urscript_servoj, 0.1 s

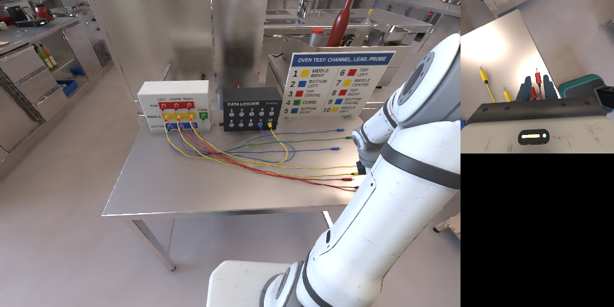R joints 30 17 121 -46 42 110, 401 -326 54, -12 -49 -86, -97 26 -1, 24. Torso joints 438. Base. Head 3 46. Camera 4 154 591, 70 4 -72, 5 -100 0
servoj([0.5322, 0.2995, 2.1193, -0.8102, 0.7351, 1.9179])
rq_move(198)
set_torso([0.438])
set_base([0.000, 0.000, 0.0000])
set_head([0.0535, 0.7982])

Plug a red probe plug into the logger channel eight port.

servoj([0.5357, 0.3031, 2.1252, -0.8220, 0.7205, 1.9160])
